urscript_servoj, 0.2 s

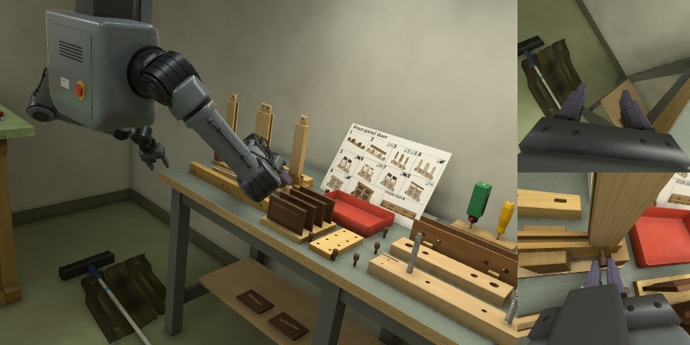R joints 35 31 -60 97 6 -76 44, 614 -181 878, 71 -24 -67, 0 -94 34, 14. L joints -12 48 -18 109 -9 -56 -78, 453 395 773, 57 23 -79, 68 -67 29, 58. Torso joints 512. Base. Camera -579 -1133 1452, 69 63 -34, 70 -70 12
servoj([0.6084, 0.5496, -1.0448, 1.6869, 0.1065, -1.3268, 0.7687]) # right
rq_move(216) # right
servoj([-0.2123, 0.8433, -0.3186, 1.8981, -0.1596, -0.9720, -1.3695]) # left
rq_move(99) # left
set_torso([0.512])
set_base([0.000, 0.000, 0.0000])

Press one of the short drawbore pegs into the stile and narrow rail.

servoj([0.6168, 0.5380, -1.0418, 1.6625, 0.1040, -1.3160, 0.7658]) # right
rq_move(255) # right
servoj([-0.2104, 0.8424, -0.3198, 1.8968, -0.1591, -0.9721, -1.3703]) # left
